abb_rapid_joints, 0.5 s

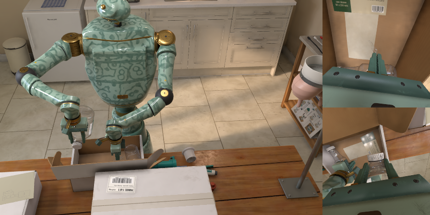R joints 89 40 -92 96 116 -102 87, 494 -202 246, 1 0 -100, 0 -100 0, 44. L joints 64 1 -91 66 89 -92 6, 441 -34 60, 0 0 -100, -100 0 0, 2. Torso joints 389. Base. Camera 1565 87 1285, -78 7 -63, 8 100 1
T_ROB_R: MoveAbsJ [88.8,40.4,-91.5,95.6,116.3,-102.2,87.4], vmax, fine, tool0;
T_ROB_R: g_MoveTo 43.8;
T_ROB_L: MoveAbsJ [63.9,0.5,-91.3,65.9,89.1,-91.6,6.5], vmax, fine, tool0;
T_ROB_L: g_MoveTo 1.9;
Set_torso [389.0];
Set_base [0.0,0.0,0.0];

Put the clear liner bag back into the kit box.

T_ROB_R: MoveAbsJ [88.8,40.4,-91.5,95.5,116.5,-102.2,87.4], vmax, fine, tool0;
T_ROB_R: g_MoveTo 30.4;
T_ROB_L: MoveAbsJ [62.2,-0.2,-91.5,63.2,86.8,-89.0,4.3], vmax, fine, tool0;
T_ROB_L: g_MoveTo 34.9;
Set_base [0.2,0.2,0.0];
